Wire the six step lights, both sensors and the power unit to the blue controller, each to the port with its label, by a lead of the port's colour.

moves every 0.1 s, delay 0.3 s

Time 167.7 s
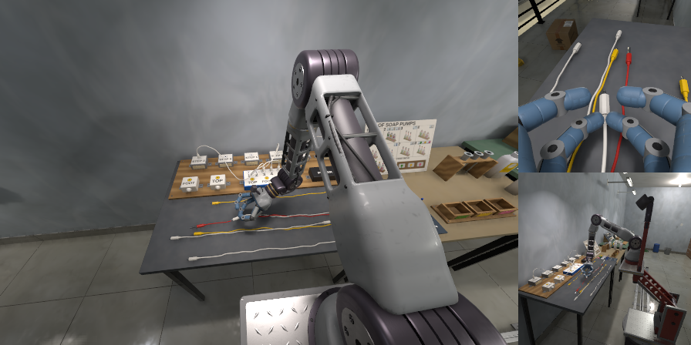C545 R482654342421550466460500592022t518481631i518519630m482508646r482491646e535530346 E494545

R501483523503489491500
R502482526503488488500
R504482526504489485500
R506484526504491484500
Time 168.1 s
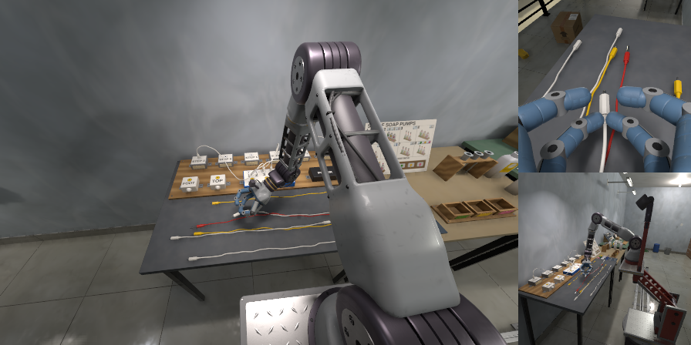C545 R482650348428557460452502588022t518481631i518519630m482508646r482491646e533525343 E494545

R506486524504493483500
R507489523505494483500
R507490522506495483500
R508491522506496483500
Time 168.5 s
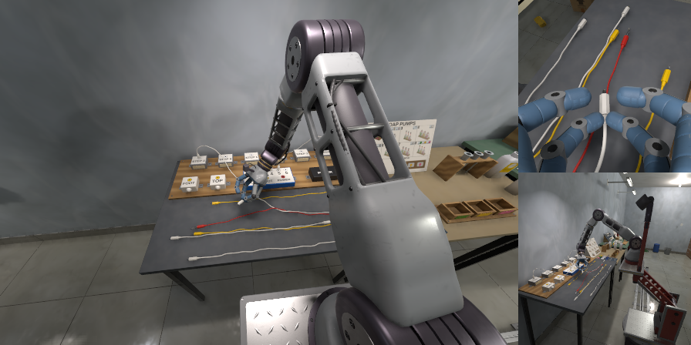C545 R485643359450574455441509581022t518481631i518519630m482508646r482491646e529518338 E494545

R508493521506497482500
R507494521507498482500
R507495521508499483500
R507496521508499483500
